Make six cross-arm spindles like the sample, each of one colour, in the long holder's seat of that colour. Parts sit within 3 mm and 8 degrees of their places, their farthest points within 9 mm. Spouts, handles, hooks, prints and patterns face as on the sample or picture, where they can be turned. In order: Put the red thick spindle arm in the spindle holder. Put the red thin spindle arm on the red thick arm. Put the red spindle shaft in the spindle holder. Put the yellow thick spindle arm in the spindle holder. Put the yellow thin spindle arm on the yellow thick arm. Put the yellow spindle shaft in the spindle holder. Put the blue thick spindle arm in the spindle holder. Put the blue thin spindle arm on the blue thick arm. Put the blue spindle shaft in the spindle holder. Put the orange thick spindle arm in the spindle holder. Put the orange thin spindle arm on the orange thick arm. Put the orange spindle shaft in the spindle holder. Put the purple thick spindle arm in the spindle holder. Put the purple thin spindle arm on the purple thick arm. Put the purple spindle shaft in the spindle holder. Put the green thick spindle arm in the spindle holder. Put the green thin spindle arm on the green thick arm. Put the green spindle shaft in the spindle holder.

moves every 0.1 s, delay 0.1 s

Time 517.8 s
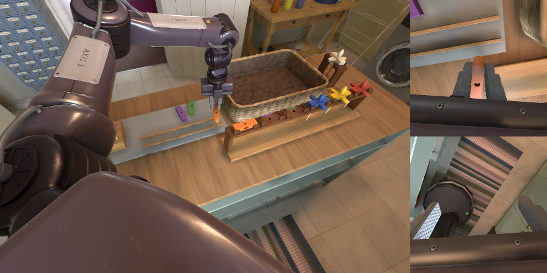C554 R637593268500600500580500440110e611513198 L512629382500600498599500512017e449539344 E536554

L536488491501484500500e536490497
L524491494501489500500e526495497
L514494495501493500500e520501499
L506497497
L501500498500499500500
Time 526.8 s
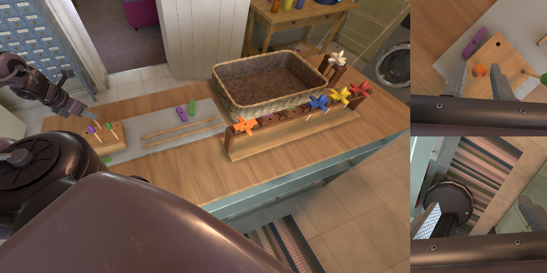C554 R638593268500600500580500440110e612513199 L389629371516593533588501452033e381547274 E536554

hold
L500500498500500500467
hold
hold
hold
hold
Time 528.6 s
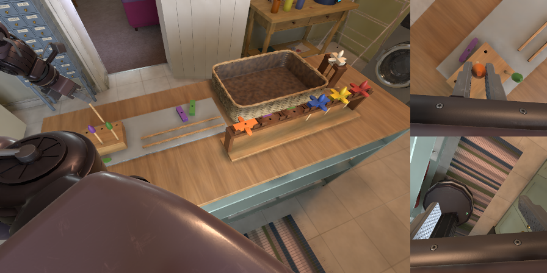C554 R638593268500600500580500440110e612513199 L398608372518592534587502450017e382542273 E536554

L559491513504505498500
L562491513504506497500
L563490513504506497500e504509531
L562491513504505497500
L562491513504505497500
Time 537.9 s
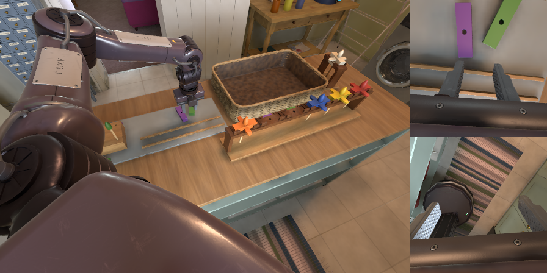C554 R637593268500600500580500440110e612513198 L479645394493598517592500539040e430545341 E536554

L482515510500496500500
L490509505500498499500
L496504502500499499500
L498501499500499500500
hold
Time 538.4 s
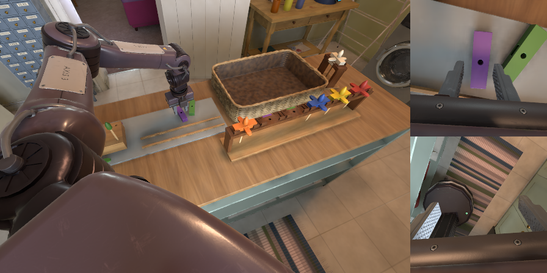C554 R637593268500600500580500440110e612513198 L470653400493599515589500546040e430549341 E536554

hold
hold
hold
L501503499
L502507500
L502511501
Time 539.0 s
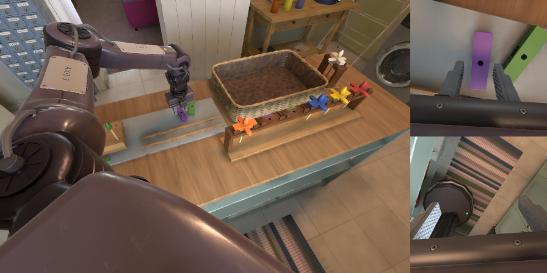C554 R637593268500600500580500440110e612513198 L470654400492599515589500546040e430550341 E536554

L501513501
L499512500
L499508500
L499504499
hold
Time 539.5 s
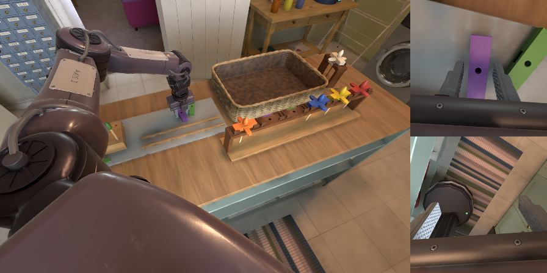C554 R637593268500600500580500440110e612513198 L470660401492599515589500546040e433552342 E536554

L500500498
L500500498500501500460
hold
hold
hold
hold
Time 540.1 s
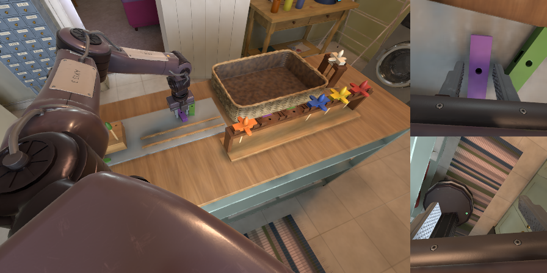C554 R637593268500600500580500440110e612513198 L470660401493599515589500545033e433552342 E536554

hold
hold
hold
L501494498
L501485497
L501472496
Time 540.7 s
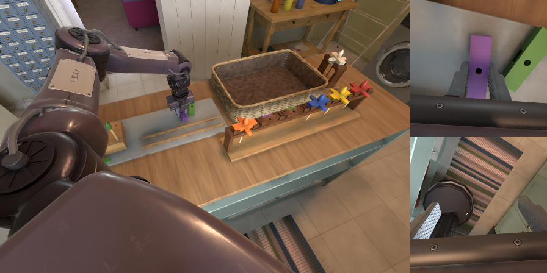C554 R637593268500600500580500440110e611513198 L471658401493599515589500545025e433552342 E536554

L501461496
L500449497
L501442497e496477497
L508444495500503501500e500479498
L516450493500508501500e507483501
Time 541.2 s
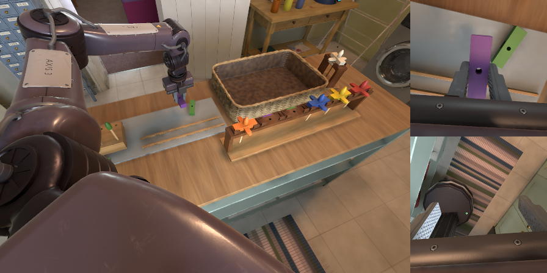C554 R637593268500600500580500440110e612513198 L471632400493599515589499545025e427543339 E536554

L529463488499515500500e513484503
L541476484499522500500e521482505
L551488481499527500500e528485507
L558496478499530500500e532490508
L560500477499532500500e537494509
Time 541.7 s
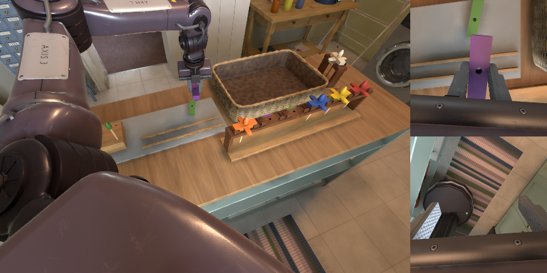C554 R637593268500600500580500440110e612513198 L492617393498599516600500508025e432534340 E536554

L560501476499533500500e540496508
L560501477499532500500e542494505
L560501476499532500500
L561500476499532500500
L560502476499532500500
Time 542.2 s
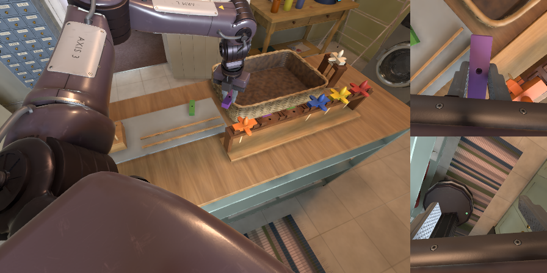C554 R637593268500600500580500440110e611513198 L525618381506599512586501449025e452531343 E536554

L559505477499532500500
L556507478499531500500
L548509480499527501500
L539509483500521500500
L526507488500514500500
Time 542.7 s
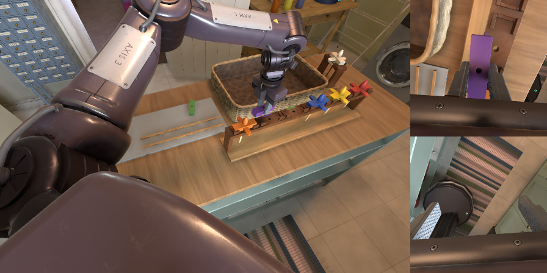C554 R637593268500600500580500440110e611513198 L554622370509599505546500411025e478532339 E536554

L515504493501509500500
L506502496
hold
L499500498
hold
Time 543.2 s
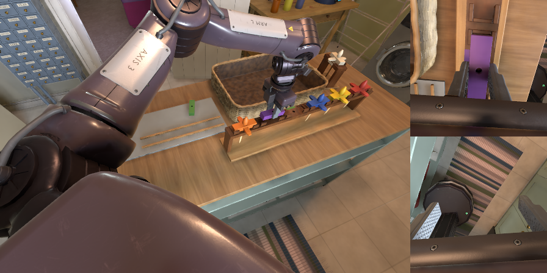C554 R637593268500600500580500440110e611513198 L561623368510599504535501406025e486533337 E536554

L499500498500500500500
L499503498
L498505498
L498507498
L499506498499500500500
L500505497
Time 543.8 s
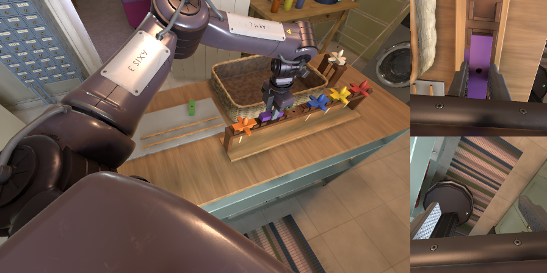C554 R637593268500600500580500440110e611513198 L560625368510599504535500406025e486534337 E536554

L500503496
L500503496
L500504498
L501503498
L502502499
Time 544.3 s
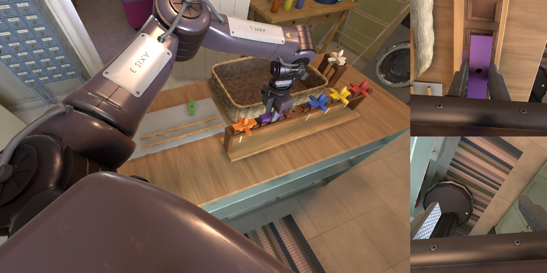C554 R637593268500600500580500440110e611513198 L560627367510599503535499406025e486535337 E536554

L501502498501501499500
L500503498502501497500
L500503498502500496500
L500503498501500497500
hold
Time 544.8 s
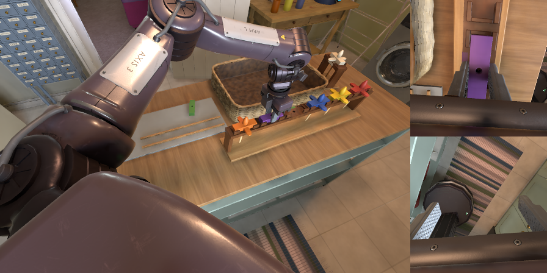C554 R637593268500600500580500440110e611513198 L561628367514599506535500406025e484536338 E536554

hold
L500501498500500500511
hold
hold
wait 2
L500501499
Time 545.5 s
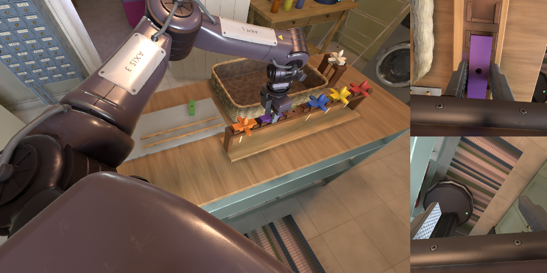C554 R637593268500600500580500440110e611513198 L561628367515599506535500406036e483536339 E536554

hold
L499500498
hold
hold
hold
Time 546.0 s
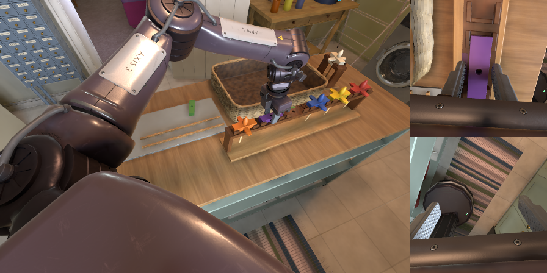C554 R637593268500600500580500440110e611513198 L561628367515599506535500406036e483536339 E536554

L500494498
L499488498
L493482496
L485479495500499500540
L473481495500495500540
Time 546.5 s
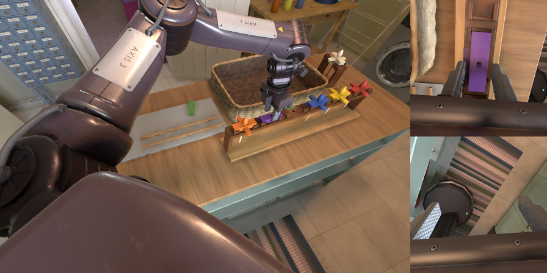C554 R637593268500600500580500440110e611513198 L559622367515599506535500406036e481533339 E536554

L462486496500488501540
L457494502500476501540
L456500507499466501540
L457503510499462501540
L457503511499462501540
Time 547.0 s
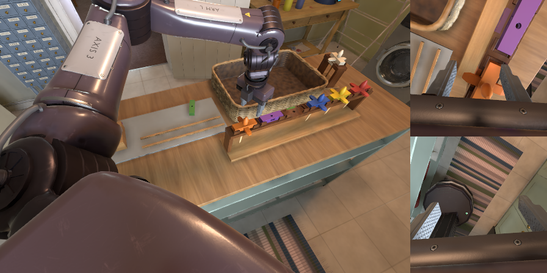C554 R637593268500600500580500440110e611513198 L538618369511599510570500428067e462531343 E536554

L457503510499461501529e479500500
L457503509499461501500e482495498
L456502509498461501500e482497498
L456502510498461501500e482499498
L457503510499461501500e482499497
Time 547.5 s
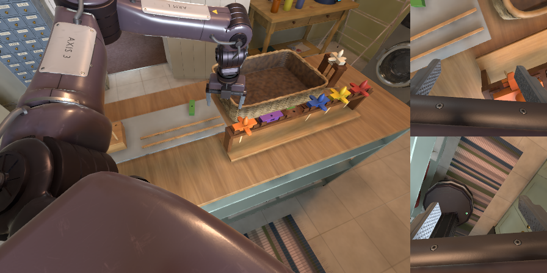C554 R637593268500600500580500440110e611513198 L514619375501599512600500494103e447531343 E536554

L457503509499461500500e482501497
L457502508499461500500
L457502509499461500500
L458503509499461500500
L458503509499461500500
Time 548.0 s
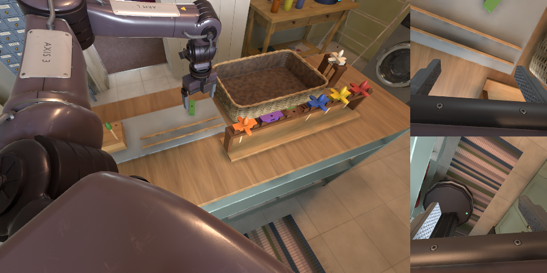C554 R637593268500600500580500440110e611513198 L490620381494600507577500564103e434533340 E536554

L458502509500461499500
L458503508500461499500
L457504507500461499500
L458506506500461499500e486506494
L457508504500461499500e486504493
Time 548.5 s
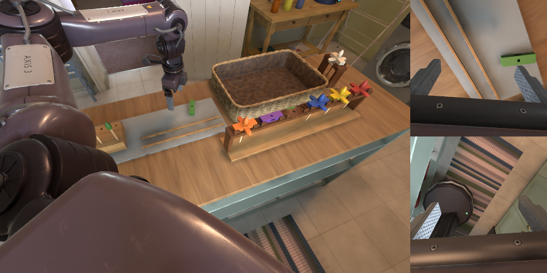C554 R637593268500600500580500440110e612513198 L470622386493600502521500598103e421538336 E536554

L456511502500461499500e483509491
L455515498500461499500e481512489
L454519496501461500500
L453521495501462500500
L453522494501462499500
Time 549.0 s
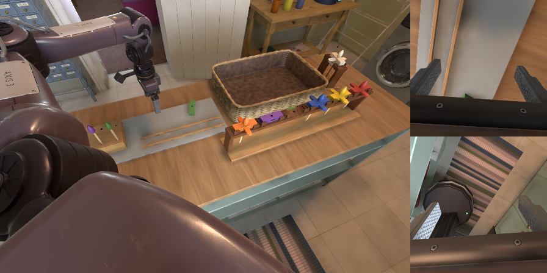C554 R637593268500600500580500440110e612513198 L443630387496600497442500582103e409544329 E536554

L453522494502461499500
L453522494502461500500
L453522494501461500500
L453522494501461500500
L453522494502461500500
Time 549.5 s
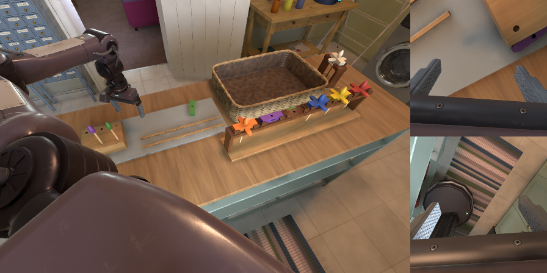C554 R637593268500600500580500440110e612513198 L417643385500600497402500521103e399551320 E536554

L454522494502462500500
L459519495502466500500
L465516496501472501500
L476511496501480501500
L486506497501488501500
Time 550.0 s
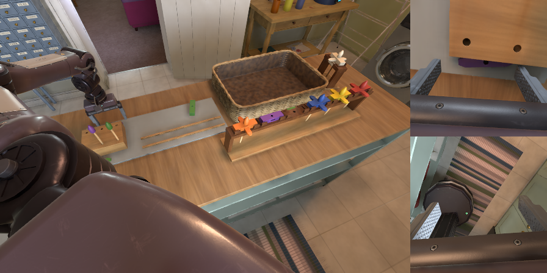C554 R638593268500600500580500440110e612513198 L394653384500600499409500459103e396552316 E536554

L494503497
L499501498500499500500
hold
hold
hold
hold
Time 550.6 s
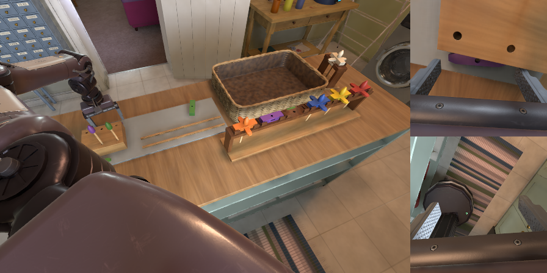C554 R638593268500600500580500440110e612513198 L392655383500600500412500452103e396552316 E536554

L501499498
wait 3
L501503498
L501507498
L501511499
L501513499
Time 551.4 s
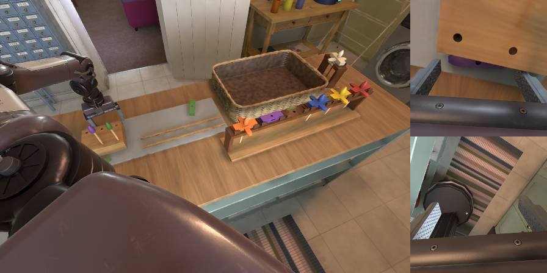C554 R638593268500600500580500440110e612513198 L392656383500600500412500452103e397552316 E536554

L500512498
L500509497
hold
L501501498
hold
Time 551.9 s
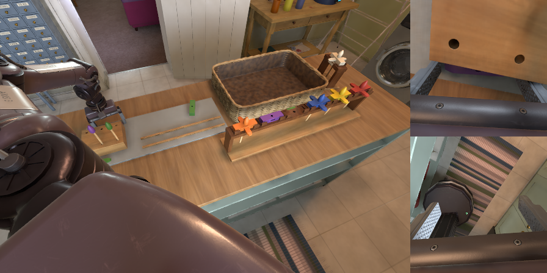C554 R637593268500600500580500440110e612513198 L392661383500600500412500452103e399553319 E536554

L500500498501500500482
hold
hold
hold
hold
hold
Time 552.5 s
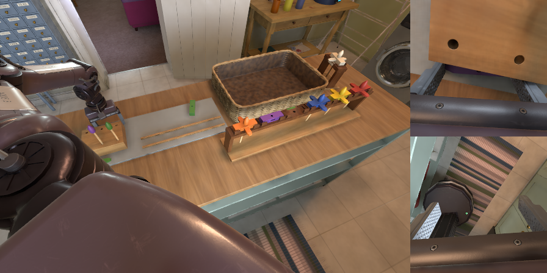C554 R638593268500600500580500440110e612513198 L392661383500600500412500452091e398553318 E536554

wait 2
L501495499
L503492501500502500500
L508493507500508500500
L514496514500514500500
L522499517500520500500
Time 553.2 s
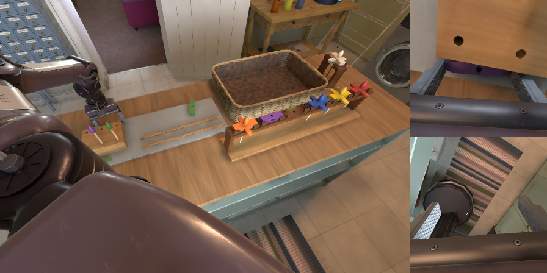C554 R638593268500600500580500440110e612513198 L394659385500600500410500457091e399552319 E536554

L527500515500525501500
L530500503500527501500
L531501492500525500500
L525502488500519499500
L517503489500513499500
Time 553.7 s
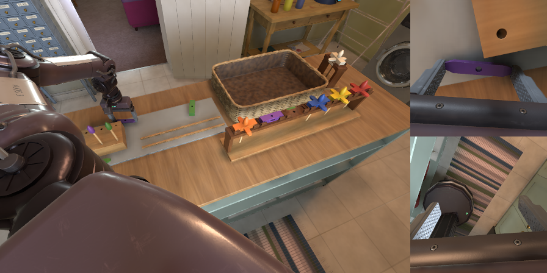C554 R637593268500600500580500440110e612513198 L408659390499600500400499501091e403552324 E536554

L510505492500508500500
L505506496
hold
hold
hold
